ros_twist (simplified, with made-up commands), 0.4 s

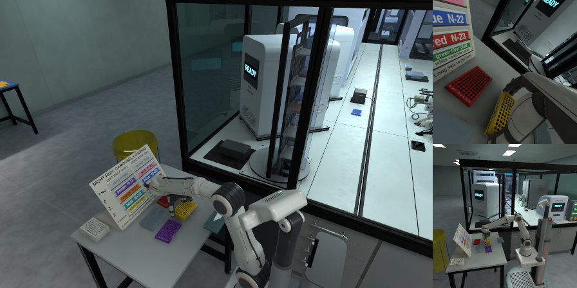R 583 -203 41, -6 -1 -100, -1 -100 1, 119, tips 22 -4 177, 34 136 178, 9 137 178, -14 59 81, -31 59 74. Base. Camera -116 588 1094, 43 -73 -53, -87 -50 -1

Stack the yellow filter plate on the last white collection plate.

twist: {linear: {x: 0.077, y: 0.216, z: 0.058}, angular: {x: -0.01, y: 0.00, z: 0.83}}
gripper: {position: 0.104}
thumb: {thumb_x: 0.000, thumb_y: 0.000, thumb_z: 0.000}
index: {index_x: -0.001, index_y: -0.003, index_z: 0.000}
middle: {middle_x: 0.000, middle_y: 0.000, middle_z: 0.000}
ring: {ring_x: -0.002, ring_y: 0.004, ring_z: -0.003}
little: {little_x: -0.001, little_y: 0.002, little_z: -0.004}
cmd_vel: {linear: {x: 0.000, y: 0.000}, angular: {z: 0.000}}
